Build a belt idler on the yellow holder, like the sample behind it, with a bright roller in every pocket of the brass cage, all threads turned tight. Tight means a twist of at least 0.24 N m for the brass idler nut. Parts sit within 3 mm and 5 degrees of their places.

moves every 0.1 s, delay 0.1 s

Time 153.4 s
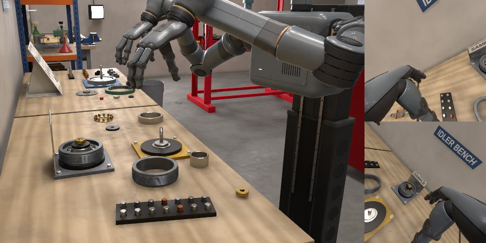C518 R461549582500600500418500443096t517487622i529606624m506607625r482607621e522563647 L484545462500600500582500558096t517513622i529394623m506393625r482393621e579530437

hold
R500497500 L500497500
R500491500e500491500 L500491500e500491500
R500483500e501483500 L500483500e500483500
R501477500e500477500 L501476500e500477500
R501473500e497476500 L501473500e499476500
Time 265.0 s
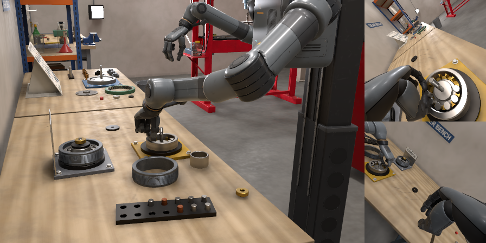C518 R492558657500600500412500453017t517530624i525563625m506563625r487540567e596542668 L472613546498600499550501413001t517467607i525443609m506456567r487459560e538542457

Lt500499500i500501500
Lt500501500i500499500
Lt500502500i500498500
Lt500503500i500497500
Lt500502500i500496500m500500503r500500502
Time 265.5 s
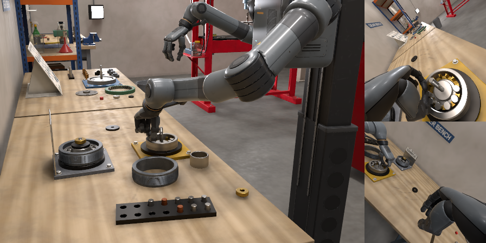C518 R492558657500600500412500453017t517530624i525563625m506563625r487540567e596542668 L472613546498600499550501413003t517468607i525442609m506456567r487459560e538542458

Li500496500r500501503
Lm500500503
Lr500500501
hold
hold
L500492500t500502500i500498500
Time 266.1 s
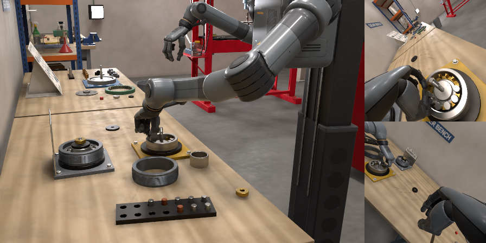C518 R492558657500600500412500453017t517530624i525563625m506563625r487540567e596542668 L472613546498600499550501413007t517470607i525438609m506456571r487459563e538542458

L500485497500501500500m500500502r500500502
L501483485500503500500i500498500m500500503r500500503
L503484470500504499500m500500503
L504487457500505499500m500500502
L504491449500507500500r500500501
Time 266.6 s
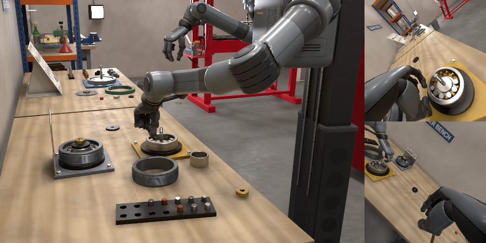C518 R492558657500600500412500453017t517530624i525563625m506563625r487540567e596542668 L472607540498600499547500412009t517472607i526436609m506456573r487459566e539536452

L504494447501507499500m500500501
L504496446501507499500
L504497446500507499500
L504498446500508499500e517482484
L504500445500508499500e516486487
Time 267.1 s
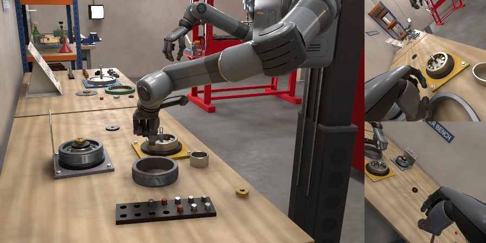C518 R492558657500600500412500453017t517530624i525563625m506563625r487540567e596542668 L475603509498600500534501406010t517472607i526436609m506456575r487459567e548525439

L504501445500507499500e515492490
L504503446500507499500e514495492
L503504446500507499500e509497495
L504506447500507499500
L504507447500507499500
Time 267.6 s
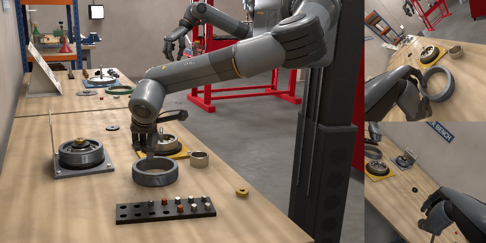C518 R492558657500600500412500453017t517530624i525563625m506563625r487540567e596542668 L477605480499600501521501402010t517472607i526436609m506456575r487459567e556520433

L504510449500507499500
L503512454499506500500
L502515463499505500500
L501515475500504500500
L501515487e492506505
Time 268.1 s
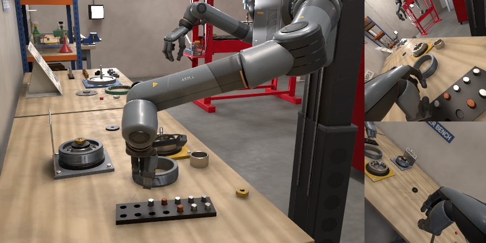C518 R492558657500600500412500453017t517530624i525563625m506563625r487540567e596542668 L479611456499600501510501400010t517472607i526436609m506456575r487459567e557523434

L501514495499501499500
L500508499
hold
hold
hold
L500504500
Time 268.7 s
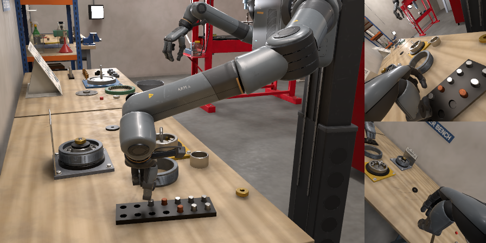C518 R492558657500600500412500453017t517530624i525563625m506563625r487540567e596542668 L480615454500600500508500400010t517472607i526436609m506456575r487459567e554526436

L500509500
L500511500
L500510500
L500508500
L500505500
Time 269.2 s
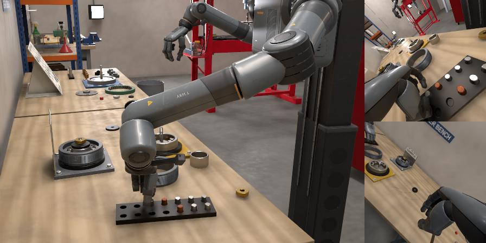C518 R492558657500600500412500453017t517530624i525563625m506563625r487540567e596542668 L480620454500600500508500400010t517472607i526436609m506456575r487459567e553528437

hold
hold
Lt501498500i500502500
Lt501495500i500505500
hold
Lt500497500i500505500
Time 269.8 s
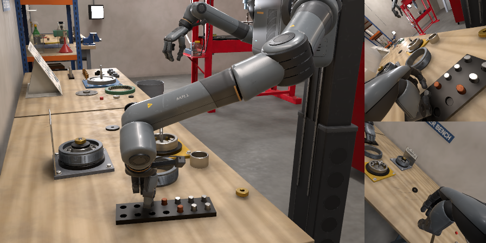C518 R492558657500600500412500453017t517530624i525563625m506563625r487540567e596542668 L479621454500600500508500400007t517470607i525438609m506456575r487459567e553529438

Li500505500
Lt500499500i500505500
Lt500502500i500501500
Lt500499499i500501499m500500499r500500499
Li500501498m500500497r500500497
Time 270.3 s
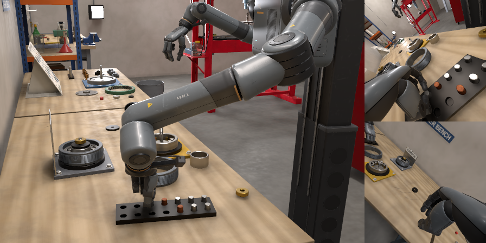C518 R492558657500600500412500453017t517530624i525563625m506563625r487540567e596542668 L480621454500600500508500400002t517468608i525443609m506456575r487459567e553529438

Lt501496499i500503498
Li500503499m500500497r500500497
Lm500500497r500500497
Lt500498499m500500497r500500497
L500500500m500500497
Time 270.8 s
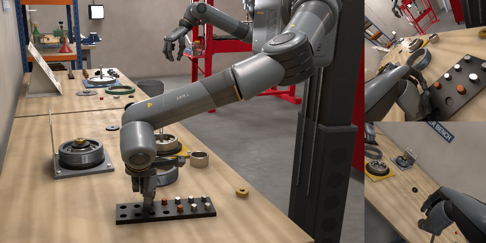C518 R492558657500600500412500453017t517530624i525563625m506563625r487540567e596542668 L480621454500600500508500400001t517467607i525443609m506456571r487459562e553529438

L500493500r500499498
L500484501
L500474507
L500469514500501500500
L499469528
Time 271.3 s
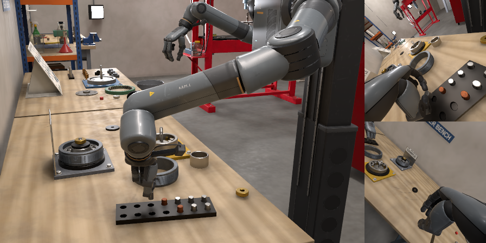C518 R492558657500600500412500453017t517530624i525563625m506563625r487540567e596542668 L479615455500600500508500400001t517468607i525444609m506456568r487458560e555526435

L497472541500502500500e500485496
L496478548e495489499
L496483550e492494502
L497489552501501500500e489500505
L497491553501502500500
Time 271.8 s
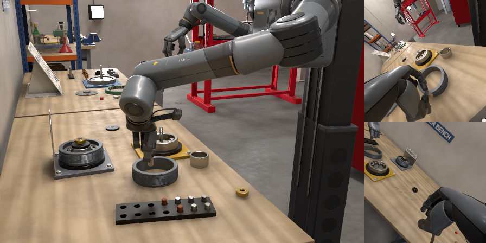C518 R492558657500600500412500453017t517530624i525563625m506563625r487540567e596542668 L477601479500600500506500400001t517468607i525444609m506456568r487458560e555519434

L497493552500502500500
L496494553
L496497553500501500500
L497498554e478506516
L497500553500501500500e477505518
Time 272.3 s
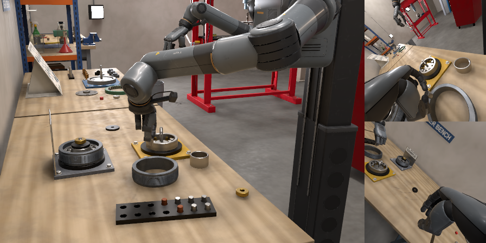C518 R492558657500600500412500453017t517530624i525563625m506563625r487540567e596542668 L476598507501600500503500400001t517468607i525444609m506456568r487458560e546522439

L496501553500502500500e477506521
L496503553
L496504553501501501500
L497506551501501501500
L497507546500501501500
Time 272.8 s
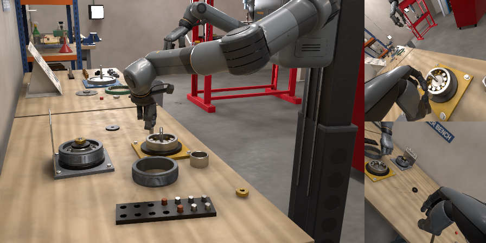C518 R492558657500600500412500453017t517530624i525563625m506563625r487540567e596542668 L473599536501600500501500400001t517468607i525444609m506456568r487458560e533527452

L498510538
L498511527t501496499i500503499m500500499e489506520
L499512514501501500500
L500512504
L501508500
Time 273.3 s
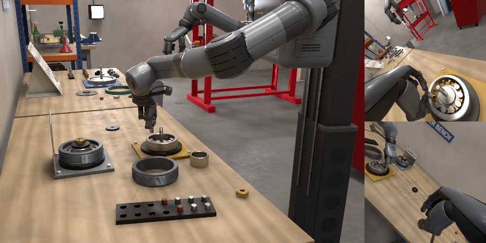C518 R492558657500600500412500453017t517530624i525563625m506563625r487540567e596542668 L472605551501600500499500400001t517467608i525444609m506456567r487458560e526531464

hold
L500500500
hold
L500500500500500501500
L501502500500500503500
L502504500500500505500
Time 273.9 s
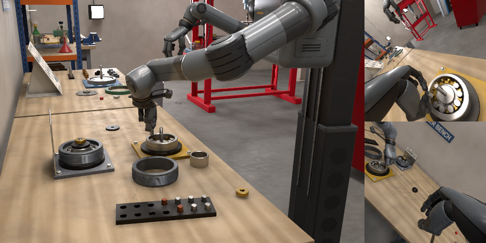C518 R492558657500600500412500453017t517530624i525563625m506563625r487540567e596542668 L472607551500600501499501400001t517467608i525444609m506456567r487458560e526532465

L502505500501500505500
L501505499501500505500
L500505500501500504500
L498504500
L497504501
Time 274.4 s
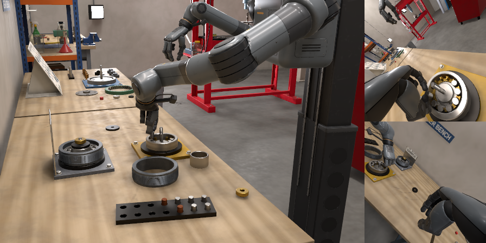C518 R492558657500600500412500453017t517530624i525563625m506563625r487540567e596542668 L472609551492600502499502400001t517467608i525444609m506456567r487458560e528534463

L497503501
L499503500
L500503499
L500503500
L499503500499500499500
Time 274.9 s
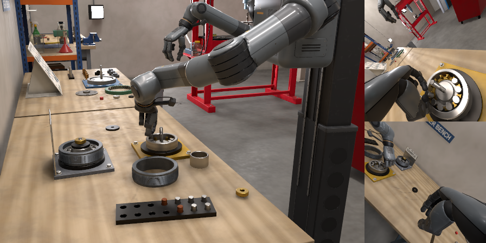C518 R492558657500600500412500453017t517530624i525563625m506563625r487540567e596542668 L472611551491600502499502400001t517467608i525444609m506456567r487458560e528535464

L499503500499500497500
L499505500499500494500
L500500500500500500500
hold
hold
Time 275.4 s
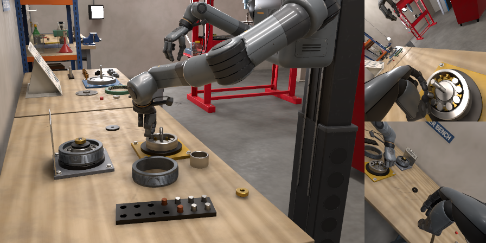C518 R492558657500600500412500453017t517530624i525563625m506563625r487540567e596542668 L471612551495600501499501400001t517468608i525444609m506456567r487458560e527535465

hold
hold
hold
L500495500500500498500
L500491500
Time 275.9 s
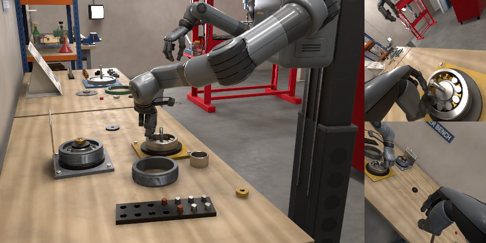C518 R492558657500600500412500453017t517530624i525563625m506563625r487540567e596542668 L471612551493600501499501400001t517467608i525444609m506456567r487458560e528535465

L499491500499500496500
L499494501499499493500
L499496502499499494500
hold
hold
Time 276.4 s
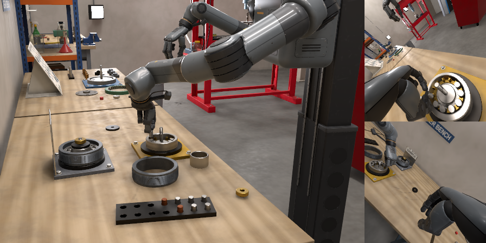C518 R492558657500600500412500453017t517530624i525563625m506563625r487540567e596542668 L471608552501600500500500400001t517467608i525444609m506456567r487458560e526533467

hold
L501500499
L502501498501500503500
L504503498501500506500
L505503498501500507500
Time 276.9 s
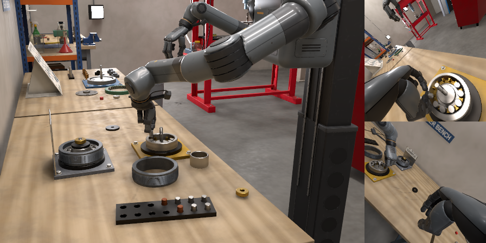C518 R492558657500600500412500453017t517530624i525563625m506563625r487540567e596542668 L472608552500600500500500400001t517467608i525444609m506456567r487458560e526533466

L503502499501500508500
L500502499501500507500
L498502501
L497503501
L497503501
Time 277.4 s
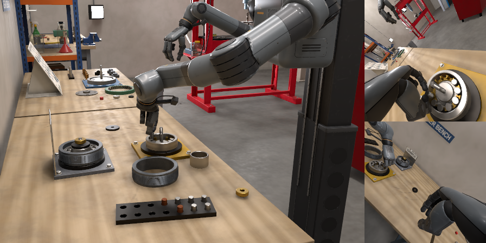C518 R492558657500600500412500453017t517530624i525563625m506563625r487540567e596542668 L472610551489599502500502400001t517467608i525444609m506456567r487458560e529534462

L499503500
L500503500
L500503500
L499503500500500498500
L499503500499500495500
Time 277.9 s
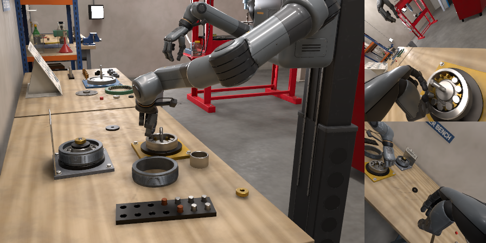C518 R492558657500600500412500453017t517530624i525563625m506563625r487540567e596542668 L471611551489599502500502400001t517467608i525444609m506456567r487458560e529535463

L498504500499500492500
L498504500499500491500
L499502500499500494500
hold
L500500500500500499500
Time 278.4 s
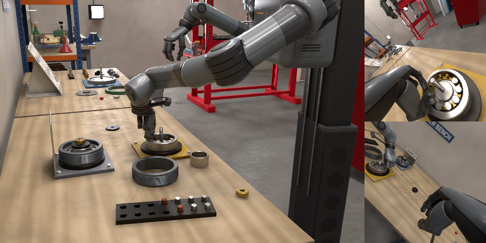C518 R492558657500600500412500453017t517530624i525563625m506563625r487540567e596542668 L471613551501600500500500400001t518467608i525444609m506456567r487458560e526536468

hold
hold
Lt501497499
Lt500499500i500501500
Lt500501500i500499500
Li500498500
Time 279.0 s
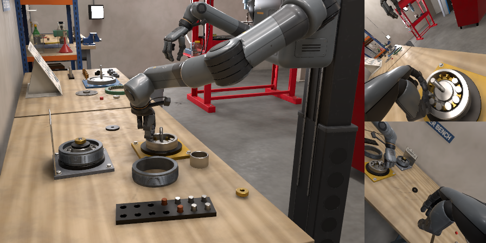C518 R492558657500600500412500453017t517530624i525563625m506563625r487540567e596542668 L471613551502600500500500400001t518467608i525444609m506456567r487458560e526536468

Lt500503500i500497500
Lt500503500i501495500m500500503r500501503
Lt500501500m500500506r500501505
Lm500500506r500501505
Lm500500504r500500504
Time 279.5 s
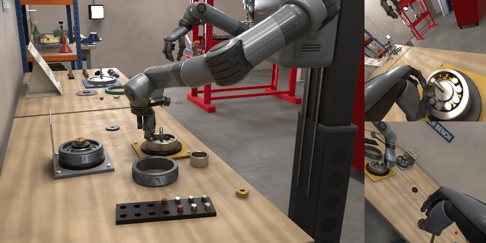C518 R492558657500600500412500453017t517530624i525563625m506563625r487540567e596542668 L471613551502600500500500400006t517470608i525438609m506456571r487459563e526536468

Lm500500502r500500502
hold
Lm500500501r500500501
hold
L500499500t500502500i500498500m500500501
L500493499i500497500
L500486498t500502500e498490494
L503480490500501500500
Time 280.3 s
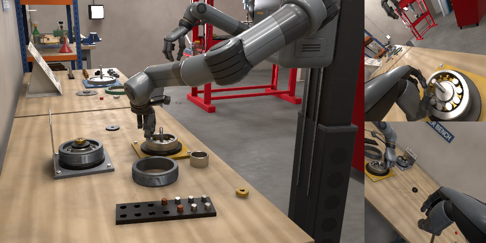C518 R492558657500600500412500453017t517530624i525563625m506563625r487540567e596542668 L471611551502600500500500400008t517471608i526436609m506456575r487460567e526535468

L506477479500503500500
L509479465500503500500
L512483455500504500500
L514488450500504499500
L513491449500504499500e523486469
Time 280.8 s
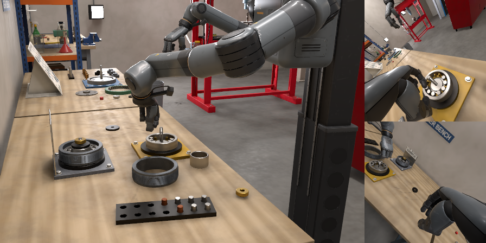C518 R492558657500600500412500453017t517530624i525563625m506563625r487540567e596542668 L476601535501600500495500400009t517472608i526435609m506456575r487460567e531529455

L513494449500504500500e523486472
L513496449500504500500e524488475
L514498449500504499500e525490478
L514499448500504499500e524490481
L514502448500504499500e524491483
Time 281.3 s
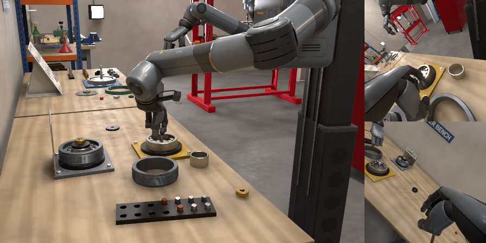C518 R492558657500600500412500453017t517530624i525563625m506563625r487540567e596542668 L483598508501600500488500401009t517472608i526435609m506456575r487460567e545522440

L513503449500504499500e521491486
L513505450499504499500
L513507450499504500500
L513510450500504500500
L512512450500503500500
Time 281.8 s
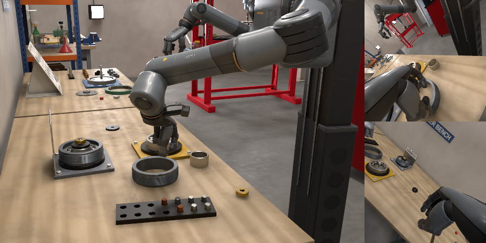C518 R492558657500600500412500453017t517530624i525563625m506563625r487540567e596542668 L490601480501600500480500402009t517472608i526435609m506456575r487460567e556518432

L512516454500503499500
L511520458500504499500e504502499
L508522469
L504521480499502500500
L503519491
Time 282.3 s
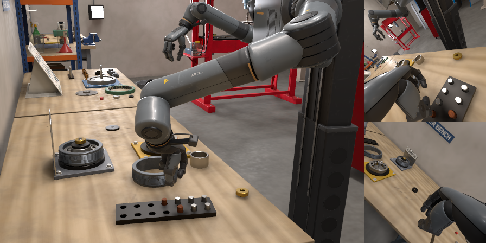C518 R492558657500600500412500453017t517530624i525563625m506563625r487540567e596542668 L496610459502600500475501403009t517472608i526435609m506456575r487460567e561519431

L501515497
L501509499
hold
L500500500
hold
L500500500
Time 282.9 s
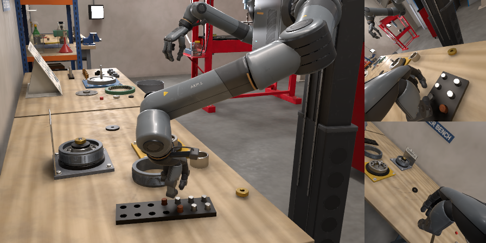C518 R492558657500600500412500453017t517530624i525563625m506563625r487540567e596542668 L497616457502600500474500403009t517472608i526435609m506456575r487460567e560522432

L500504500500501501500
L500509499500501502500
L500511500
L499510500500500501500
L499507500
L500505500
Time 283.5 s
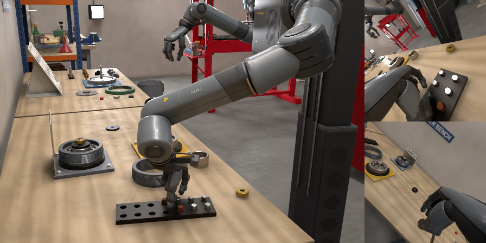C518 R492558657500600500412500453017t517530624i525563625m506563625r487540567e596542668 L496619457500600500473500404009t517472608i526435609m506456575r487460567e559524433

hold
hold
Lt500498500i500503500
Lt500495500i500505500
Li500505500
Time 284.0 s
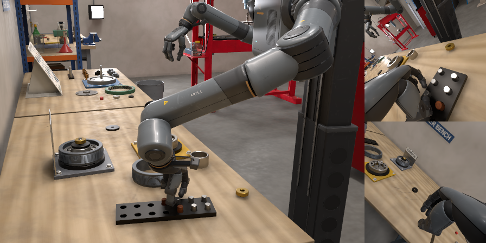C518 R492558657500600500412500453017t517530624i525563625m506563625r487540567e596542668 L496621457500600500473500404009t517471608i526436609m506456575r487460567e559525433

Li500506500
Lt500501500i500506500
Lt500503500i500501500
Lt500500498i500501498m500500499r500500499
Lt501497498i500501498m500500497r500500497
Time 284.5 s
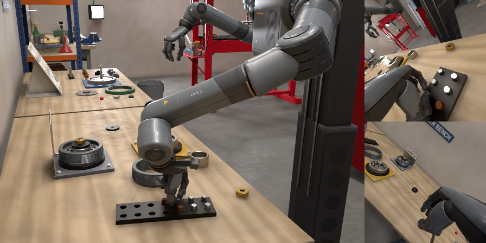C518 R492558657500600500412500453017t517530624i525563625m506563625r487540567e596542668 L496621457500600500473499404004t517470608i525443610m506456575r487460567e559525433

Lt501496499i500504498
Lt500497500m500500497r500500497
Lm500500497r500500497
Lm500500497r500500497
Lm500500497
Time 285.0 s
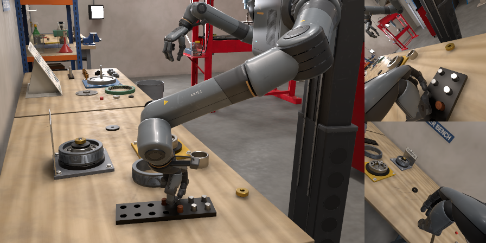C518 R492558657500600500412500453017t517530624i525563625m506563625r487540567e596542668 L496621457500600499473499404002t517468607i525444608m506456570r487459562e559525433

L500500500m500500497r500499498
L500494500
L500485500
L499475503500501500500t501496499i500503499
L499467509501502500500
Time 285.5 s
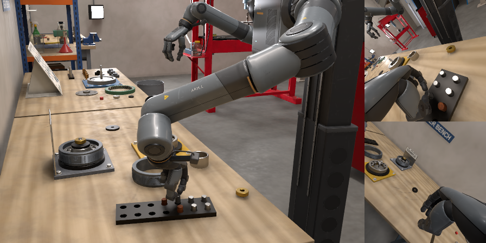C518 R492558657500600500412500453017t517530624i525563625m506563625r487540567e596542668 L496617457500600499473499404001t517468608i525444608m506456567r487458560e560524432

L496463519501503500500e502479495
L493462530500503500500
L492467539500503500500
L491473545500504499500
L490480547500504499500
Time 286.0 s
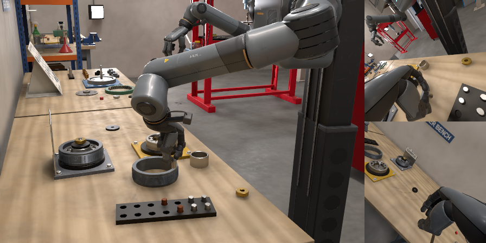C518 R492558657500600500412500453017t517530624i525563625m506563625r487540567e596542668 L493598472499600500468500405001t517468608i525444609m506456567r487458560e560515430

L489483550500504500500
L489488549500503500500e479505511
L489491550501503500500e475505514
L489494551501503500500
L489496552500504500500
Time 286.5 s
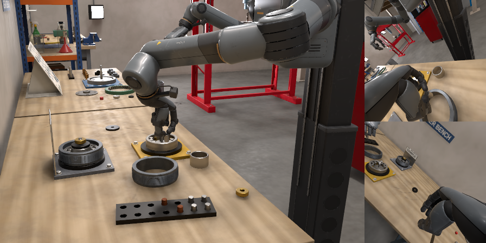C518 R492558657500600500412500453017t517530624i525563625m506563625r487540567e596542668 L487591499500600500462500408001t517468608i525444609m506456567r487458560e549517436

L489498552500504500500
L489500551500503500500
L490503551500503501500e472508529
L489505551500503501500e473508532
L489507551501503501500e474509535
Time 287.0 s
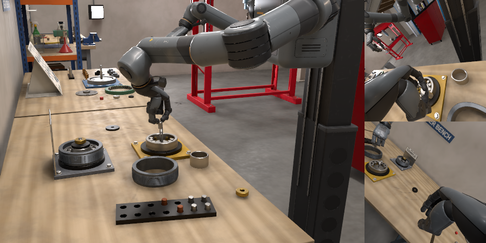C518 R492558657500600500412500453017t517530624i525563625m506563625r487540567e596542668 L482591524500600499456500410001t517468608i525444609m506456567r487458560e534523450

L489510551501503501500e476509538
L490515547500503500500
L491519543500503500500
L493521532500503501500
L495520520
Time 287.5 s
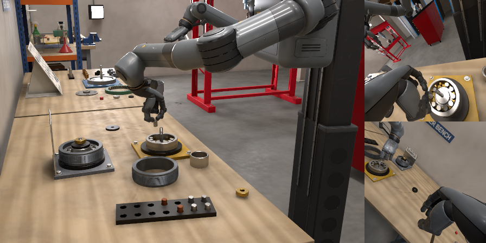C518 R492558657500600500412500453017t517530624i525563625m506563625r487540567e596542668 L476598550501600500451500413001t517468608i525444609m506456567r487458560e521529471

L498518509501501501500
L500515503
L500509499
hold
L500500500
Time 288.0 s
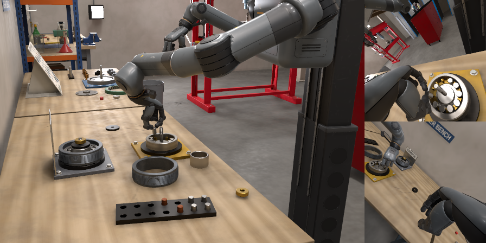C518 R492558657500600500412500453017t517530624i525563625m506563625r487540567e596542668 L475607555500600500449500414001t517468608i525444609m506456567r487458560e520533479

hold
hold
L501501499501500502500
L502503499503500504500
L502505499504500505500
L501505499504500504500
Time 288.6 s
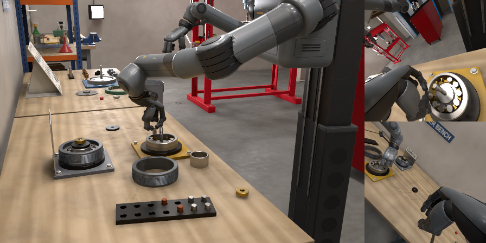C518 R492558657500600500412500453017t517530624i525563625m506563625r487540567e596542668 L475608556496600503449500414001t517468608i525444609m506456567r487458560e521534477

L500505500503500503500
L498504502
L497504503
L498503502
L500503500
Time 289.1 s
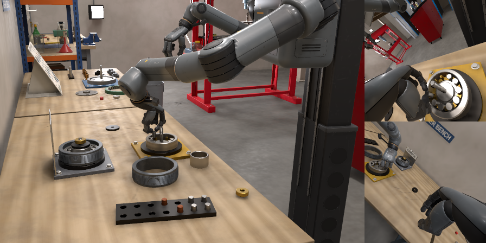C518 R492558657500600500412500453017t517530624i525563625m506563625r487540567e596542668 L474610556492600506449501414001t517468608i525444609m506456567r487458560e523536476

L500503499
L500503500499500499500
L500503500498500498500
L499503501497500497500
L499504501496500495500
